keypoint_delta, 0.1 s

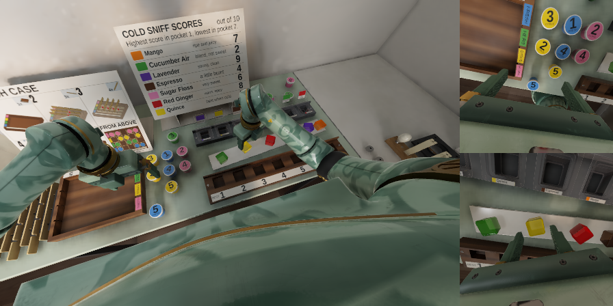R 66 510 316, 0 100 0, 76 0 65, 54. L -274 431 138, 0 100 0, 95 0 30, 110. Base. Camera 573, 0 89 46, 100 0 0

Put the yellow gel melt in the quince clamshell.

R500506499 L500500500 B500500500
